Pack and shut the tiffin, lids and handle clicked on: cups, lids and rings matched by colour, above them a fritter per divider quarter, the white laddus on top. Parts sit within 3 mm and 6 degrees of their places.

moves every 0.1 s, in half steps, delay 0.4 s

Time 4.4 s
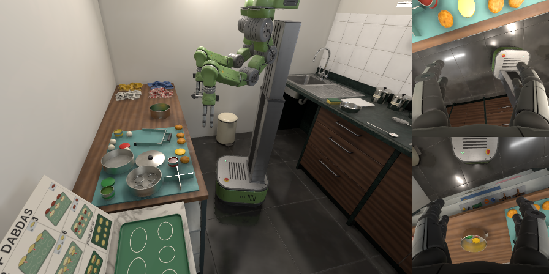C533 R497627580500600500494500400126t518426647i518574647m482574647r482426647e558580624 L510627484500600500505500600126t518574647i518426647m482426647r482574647e566582533

R502498502 L502498502
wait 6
B501501501
B503504506
B507510515
B512517525
B516525535
B520531544
B524537553
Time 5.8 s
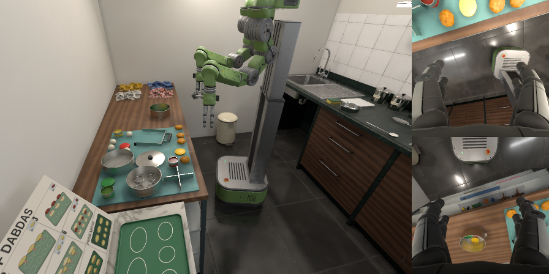C533 R496626575500600500497500400126t518426647i518574647m482574647r482426647e556580621 L511626480500600500503500600126t518574647i518426647m482426647r482574647e566582531

B527542560
B529547567
B531551571
B533554576
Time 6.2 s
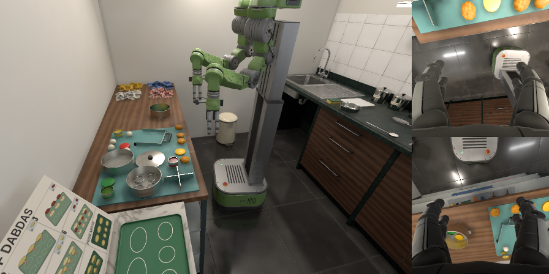C533 R490627553500600500509500400126t518426647i518574647m482574647r482426647e544580604 L515627460500600500491500600126t518574647i518426647m482426647r482574647e564582516

B534557580
B535558582
B536559584
B536559584
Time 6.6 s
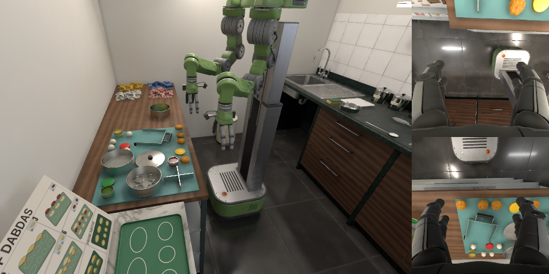C533 R485627505500600500532500405126t518426647i518574647m482574647r482426647e528580572 L532627421500600500468500595126t518574647i518426647m482426647r482574647e566582490

B535558582
B534556578
B532553575
B531550571
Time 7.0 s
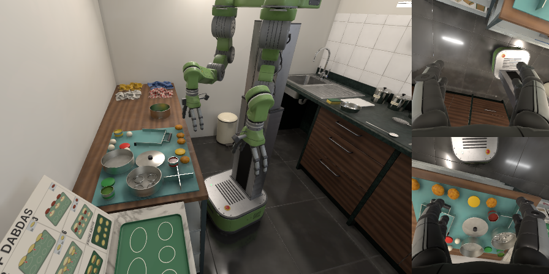C533 R492627461500600500552500414126t518426647i518574647m482574647r482426647e518580532 L556627389500600500448500586126t518574647i518426647m482426647r482574647e575582462

B528546565
B526541558
B522535551
B519529542
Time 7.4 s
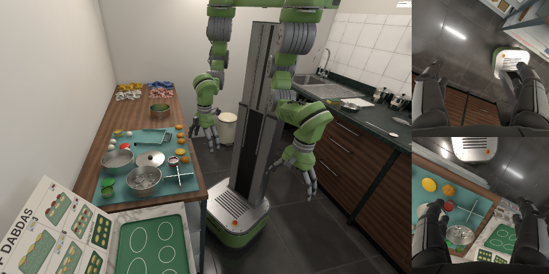C533 R511627415500600500571500430126t518426647i518574647m482574647r482426647e518580494 L590627360500600500429500570126t518574647i518426647m482426647r482574647e589582438

B515523533
B511516523
B506509513
hold
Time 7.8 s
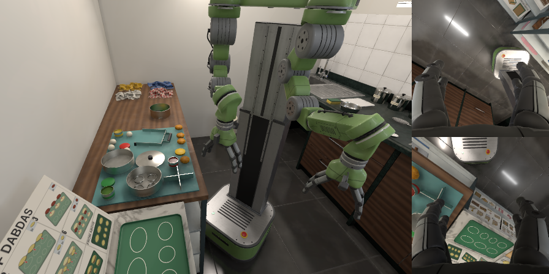C533 R525627392500600501580500439126t518426647i518574647m482574647r482426647e523580469 L611627349500600500420500560126t518574647i518426647m482426647r482574647e602582424

hold
hold
hold
hold
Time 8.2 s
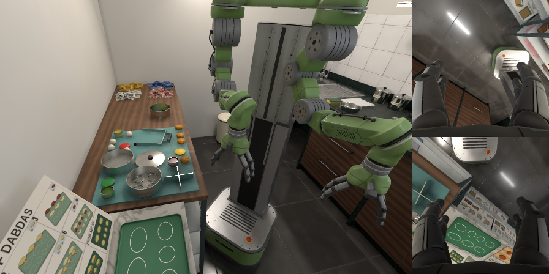C533 R531627385500600500582500443126t518426647i518574647m482574647r482426647e525580461 L619627346500600500418500557126t518574647i518426647m482426647r482574647e606582421

hold
hold
hold
hold
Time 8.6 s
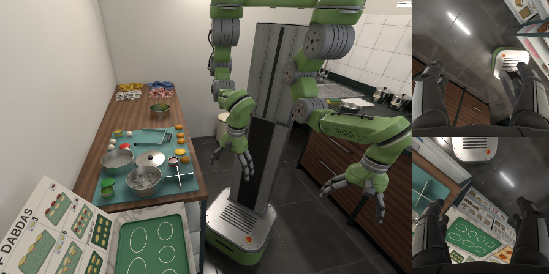C533 R530627386500600500582500443126t518426647i518574647m482574647r482426647e525580461 L618627347500600500418500557126t518574647i518426647m482426647r482574647e606582420

hold
R498504502 L498504504
R500516502e500518498 L500516502e500518498
R500532502e500532500 L500530500e500532498
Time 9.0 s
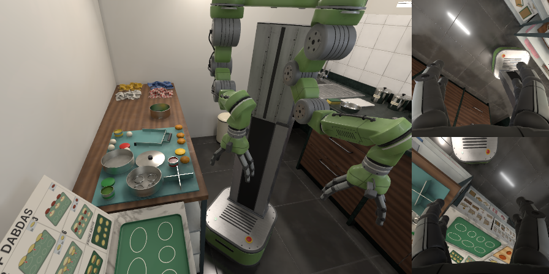C533 R530627386500600500582500443126t518426647i518574647m482574647r482426647e525580461 L618627346500600500418500557126t518574647i518426647m482426647r482574647e606582420

R500544502e500542500 L500544502e500542500
R500550502e500546500 L500550502e500546502
R498548502e500548500 L498548504e500548500
R498546504e500548500 L498544504e500548500
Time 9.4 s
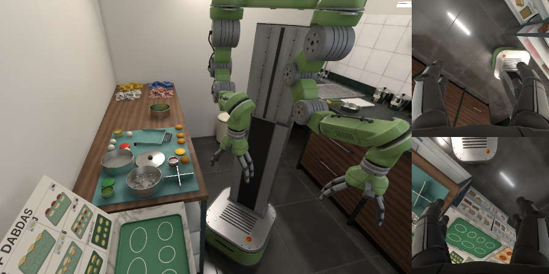C533 R530631386500600500582500443126t518426647i518574647m482574647r482426647e525584461 L618631346500600500418500557126t518574647i518426647m482426647r482574647e606586420

R500544504e500546500 L500544502e500546500
R500542502e500544500 L500544502e500544500
R500542502e500544498 L500542502e500544500
R498544502e500544500 L500542502e500544500
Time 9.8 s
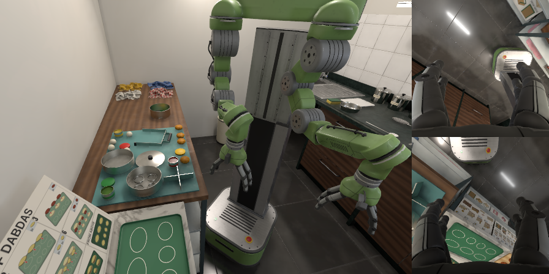C533 R530641385500600500582500443126t518426647i518574647m482574647r482426647e525594461 L618641346500600500418500557126t518574647i518426647m482426647r482574647e606596420

R498544502e500544500 L500542502e500544500
R500540502e500542500 L498540502e500542500
R500538504e500542500 L498538504e500542500
R500530504e500536500 L500528504e500538498
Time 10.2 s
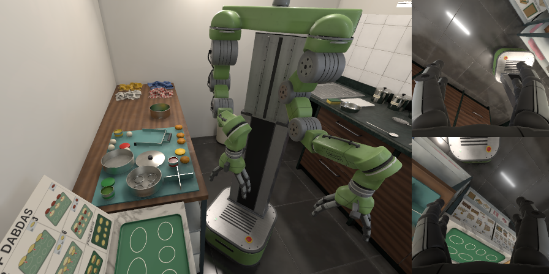C533 R530652385500600500582500443126t518426647i518574647m482574647r482426647e525603461 L618652346500600500418500557126t518574647i518426647m482426647r482574647e606605420

R500516502e500524498 L500516502e500524498
hold
hold
hold
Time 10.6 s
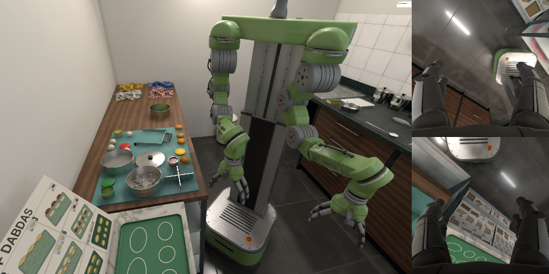C533 R530659386500600500582500443126t518426647i518574647m482574647r482426647e525612461 L618659346500600500418500557126t518574647i518426647m482426647r482574647e606614420

hold
R481488506500498500500t500503500i500498500m500498500r500502500 L500498500
R457478511500494500500t500508500i500492500m500492500r500508500 L502498496
R429480517500490500500t500512500i500488500m500488500r500512500 L501498492
R406488521500486500500t500510500i500489500m500489500r500511500 L503500488
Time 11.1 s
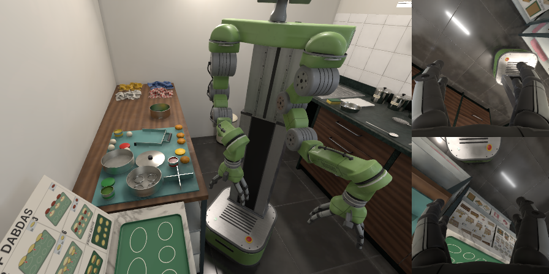C533 R530659385500600500582500443126t518426647i518574647m482574647r482426647e525613461 L618660346500600500418500557126t518574647i518426647m482426647r482574647e606615420

R388494526500482500500t500508500i500489500m500489500r500511500 L502498484
R380498527500478502500t500506500i500489500m500489500r500511500 L504498481
R376500527500476502500t500505500i500489500m500489500r500511500 L504498479
R378498527500476502500t500505500i500489500m500489500r500511500 L504498481
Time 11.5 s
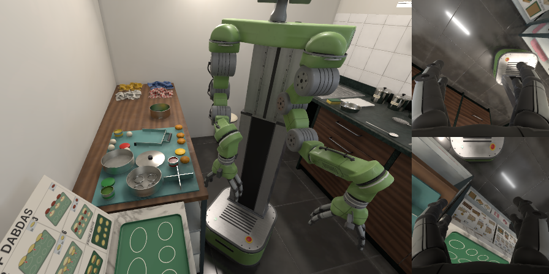C533 R517656388501600500586500449108t518438647i518562647m482562647r482438647e522610463 L619660344500600500418500557126t518574647i518426647m482426647r482574647e606615418

R376498527500474502500t500507500i500489500m500489500r500511500 L504498481
R374498525500472502500t500508500i500491500m500491500r500509500 L502500486
R376498525500470502500t500509500i500496500m500496500r500504500 L503498490
R376498527500470502500t500509500i500497500m500497500r500503500 L501498494
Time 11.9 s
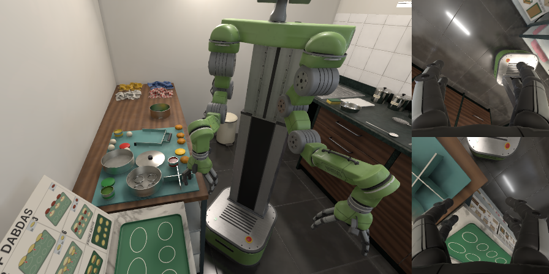C533 R495656393501600500592499462090t518445647i518551647m482551647r482449647e517608464 L619660340500600500418500557126t518574647i518426647m482426647r482574647e607614413

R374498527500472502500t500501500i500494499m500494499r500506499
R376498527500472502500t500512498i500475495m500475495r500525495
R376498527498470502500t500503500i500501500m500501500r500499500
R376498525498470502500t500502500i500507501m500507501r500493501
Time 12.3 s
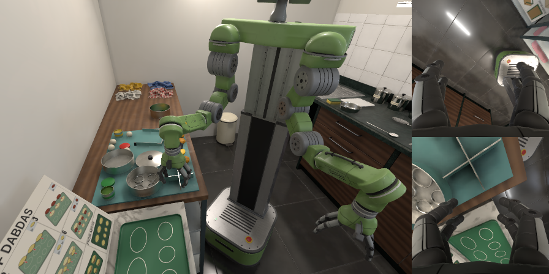C533 R465655399501600500599499484070t518456647i518541647m482541647r482459647e508605461 L620660336500600500418500557126t518574647i518426647m482426647r482574647e608614411

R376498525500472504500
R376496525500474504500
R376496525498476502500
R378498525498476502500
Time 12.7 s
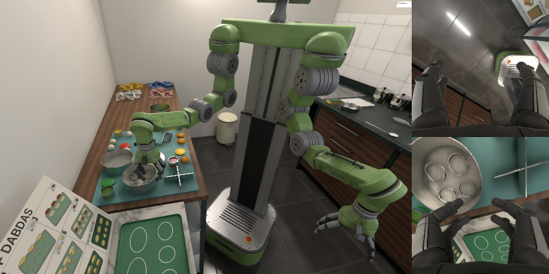C533 R439655404501600500600499505058t518461647i518535646m482535646r482465646e494601456 L620660336500600500418500557126t518574647i518426647m482426647r482574647e608614411

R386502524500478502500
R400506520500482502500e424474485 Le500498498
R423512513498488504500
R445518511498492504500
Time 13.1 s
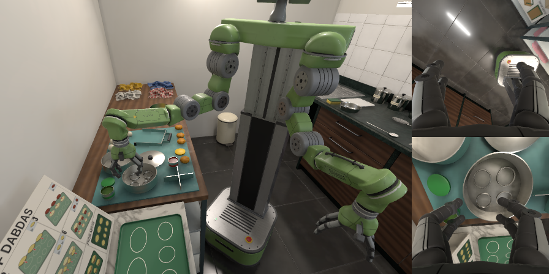C533 R413655409501600500597499524063t518461647i518540647m482540647r482460647e477595452 L620660336500600500418500557126t518574647i518426647m482426647r482574647e608614411

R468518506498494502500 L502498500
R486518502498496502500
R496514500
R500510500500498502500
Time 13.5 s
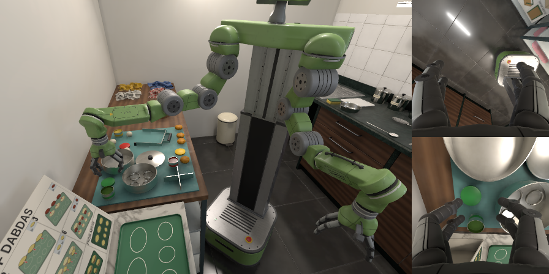C533 R397658412501600500595499532064t518461647i518540647m482540647r482460647e463590450 L620660337500600500418500557126t518574647i518426647m482426647r482574647e607614411

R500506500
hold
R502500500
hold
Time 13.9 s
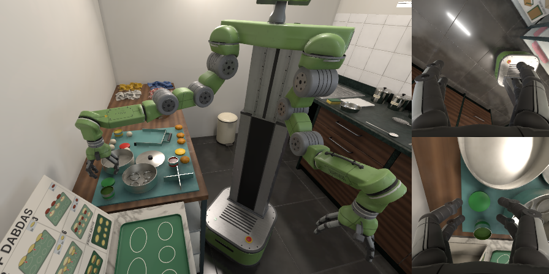C533 R394662413500600500594500535064t518461647i518540647m482540647r482460647e461590450 L620660336500600500418500557126t518574647i518426647m482426647r482574647e607614411

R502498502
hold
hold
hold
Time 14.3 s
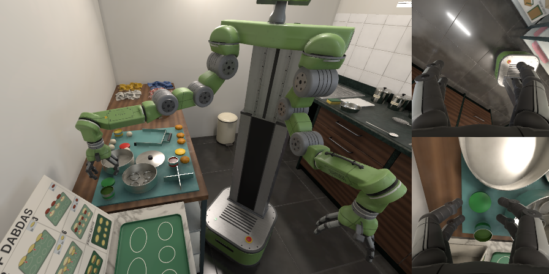C533 R393662413500600500593500536064t518461647i518540647m482540647r482460647e461590449 L620660336500600500418500557126t518574647i518426647m482426647r482574647e608614411

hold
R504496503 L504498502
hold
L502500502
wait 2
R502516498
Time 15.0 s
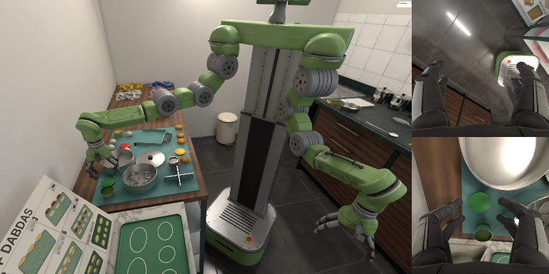C533 R394662413500600500593500536064t518461647i518540647m482540647r482460647e461590450 L620659336500600500418500557126t518574647i518426647m482426647r482574647e608614411

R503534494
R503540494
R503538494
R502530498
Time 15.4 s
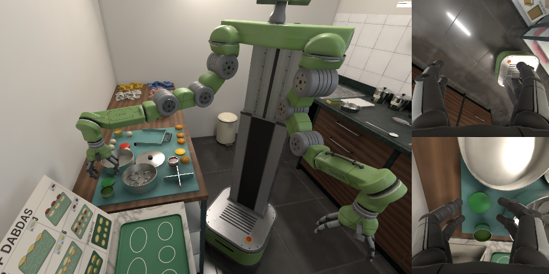C533 R394665413500600500594500535064t518461647i518540647m482540647r482460647e461591449 L620660337500600500418500557126t518574647i518426647m482426647r482574647e608614411

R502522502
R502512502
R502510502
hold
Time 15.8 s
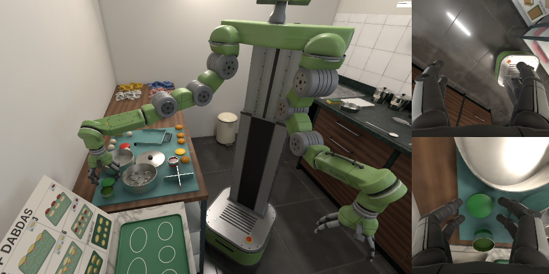C533 R394672411500600500593499536064t518461647i518540647m482540647r482460647e460592448 L620660336500600500418500557126t518574647i518426647m482426647r482574647e608614411

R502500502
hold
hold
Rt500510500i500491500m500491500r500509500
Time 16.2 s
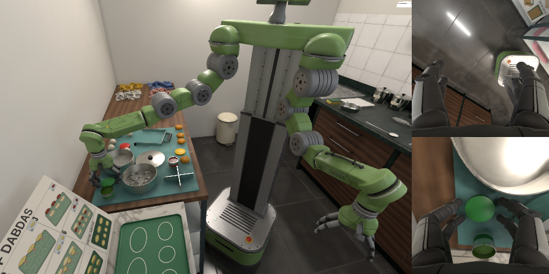C533 R394674411500600500593500536064t518461647i518540647m482540647r482460647e459593448 L620660337500600500418500557126t518574647i518426647m482426647r482574647e608614411

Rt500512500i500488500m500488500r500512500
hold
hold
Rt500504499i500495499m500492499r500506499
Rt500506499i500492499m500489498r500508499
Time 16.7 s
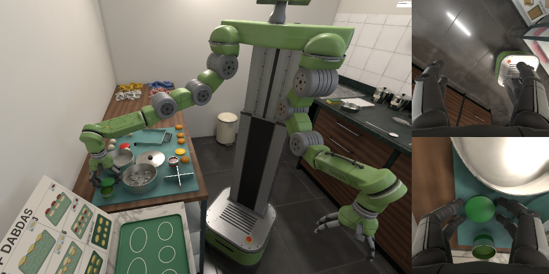C533 R394674411500600500593500536046t518470647i518532647m482532647r482468647e460593448 L620660337500600500418500557126t518574647i518426647m482426647r482574647e608614411

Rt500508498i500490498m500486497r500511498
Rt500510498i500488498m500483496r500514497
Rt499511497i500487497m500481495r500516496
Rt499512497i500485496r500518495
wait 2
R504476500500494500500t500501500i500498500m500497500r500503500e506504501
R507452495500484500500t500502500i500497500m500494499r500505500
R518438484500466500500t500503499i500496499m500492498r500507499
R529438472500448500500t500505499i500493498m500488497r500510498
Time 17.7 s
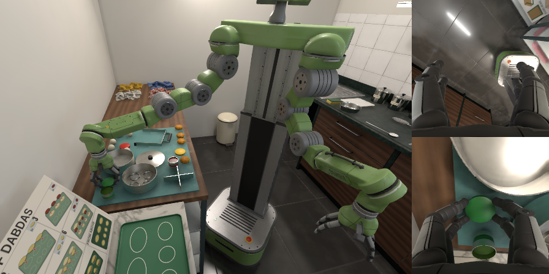C533 R394674411500600500593500536042t518471647i518529647m482530647r482470647e460593448 L620660336500600500418500557126t518574647i518426647m482426647r482574647e608614411

R539448459500438500500t499507498i500491498m500486496r500513497
R545462452500436500500t499509498i500490498m500484496r500515496
R546476448500436500500
R546484448500438498500
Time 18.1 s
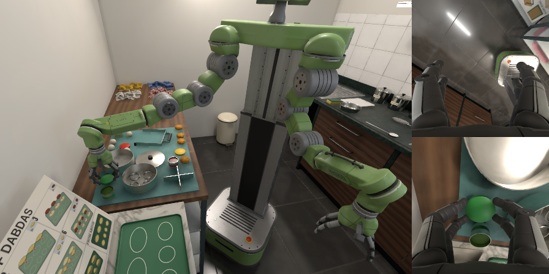C533 R396665409500600500586500551044t519470647i518530647m482531647r482469647e463592447 L620659337500600500418500557126t518574647i518426647m482426647r482574647e608614411

R543488455500448498500e517502476 Le500498498
R536488461500462500500t500503500i500497500m500496500r500504499e516504480
R525494475500476500500i500496500m500494500r500507499e510500485
R516494484500484500500t500505499i500494499m500491499r500509498e505496489
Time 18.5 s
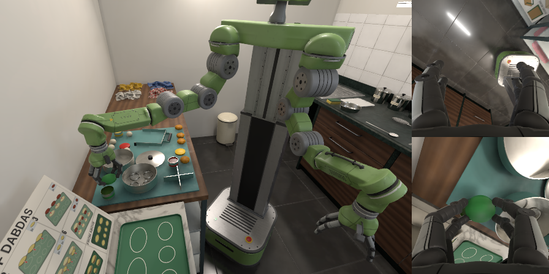C533 R405658398499600500553500585043t518471647i518529647m482530647r482470647e468590443 L620660336500600500418500557126t518574647i518426647m482426647r482574647e608614411

R511498491t500507498i500492498m500487497r500512497
R507498495500496500500t500508497i500490497m500485496r500514496
R506498497t499509497i500488497m500483496r500516496
R504496498498498500500
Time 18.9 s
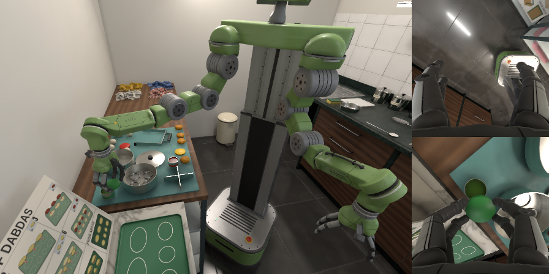C533 R412656391500600500529500596044t519471647i518530647m482531648r482469647e471591440 L620660336500600500418500557126t518574647i518426647m482426647r482574647e608614411

hold
R502498502t500501500i500498500m500496499r500503500
Rt500502501i500496500m500494499r500505500
Ri500494500m500491498r500507500
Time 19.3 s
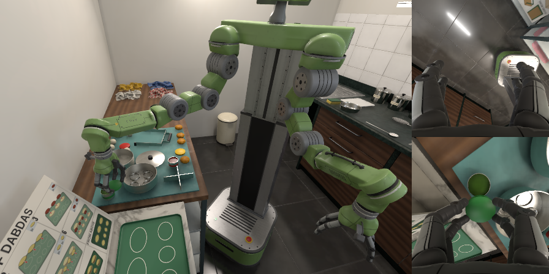C533 R413656389500600500527500596042t519472646i518530647m482531647r482470647e472591439 L620660336500600500418500557126t518574647i518426647m482426647r482574647e608614411

R498500504t499505500i500492498m500488496r500510498
R481502508502500504500t499507499i500491498m500485496r500513497
R465506510503500510500t499509498i500490497m500484496r500515496
R459516511504500516500
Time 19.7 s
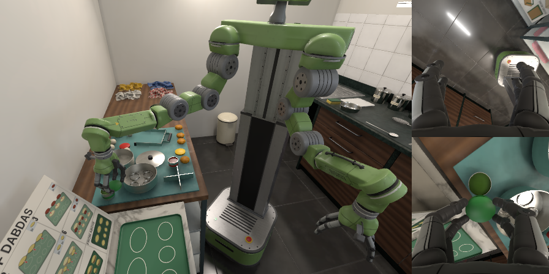C533 R413656389500600500527500596044t519470648i518530647m482531647r482469648e472591440 L620660336500600500418500557126t518574647i518426647m482426647r482574647e608614411

R467528510504500516500
R481528506503500512500
R495522505501500506500
R500516502
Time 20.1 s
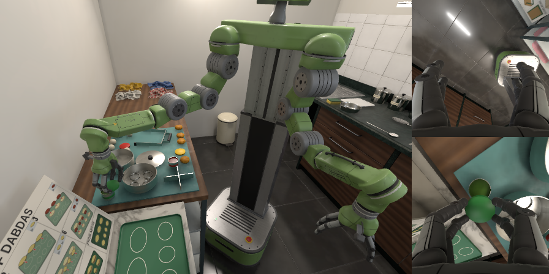C533 R407658391494600502527500596042t518471648i518529647m482530646r482469647e470591439 L620660336500600500418500557126t518574647i518426647m482426647r482574647e608614411

R500512502
R498504502500500502500
R495500505500500500500
R495502505497500492500
